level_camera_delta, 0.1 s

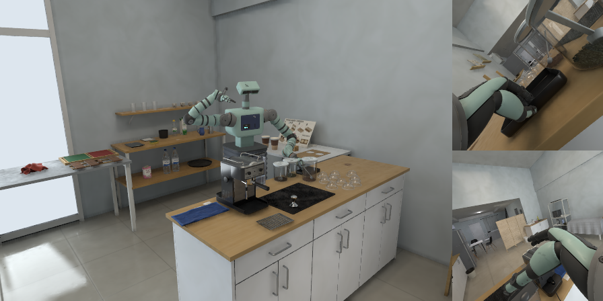R 38 190 2260, 82 38 -43, -38 -19 -90, 81, tips 13 -10 103, 18 89 104, 3 90 105. L 590 762 2387, 29 89 -37, -56 46 68, 0, tips 13 -34 103, 20 -45 105, 5 -45 105. Base. Camera 784, -1 24 97, 100 3 0

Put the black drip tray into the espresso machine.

R500500500 L500500500500500500501t502486494i498507497m499507496
